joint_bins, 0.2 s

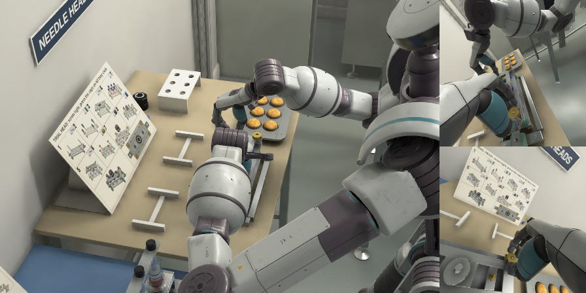R joints 25 36 -18 128 18 -95 41, 577 -243 137, 1 0 -100, 99 -15 1, 20, tips 20 38 152, 34 79 154, 9 78 154. L joints 68 42 -76 125 63 -60 5, 469 -37 138, -1 1 -100, -27 96 1, 30, tips 24 -33 152, 33 -84 154, 9 -83 153. Torso joints 554. Base. Camera 41 1201 1349, 28 -72 -64, -94 -35 -3

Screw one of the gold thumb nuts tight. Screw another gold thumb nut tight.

128 128 128 128 128 128 128 12 128 128 128 128 128 128 128 128 128 116 124 133 142 76 103 203 74 127 129 128 128 128 128 128 126 128 128 128 128 128
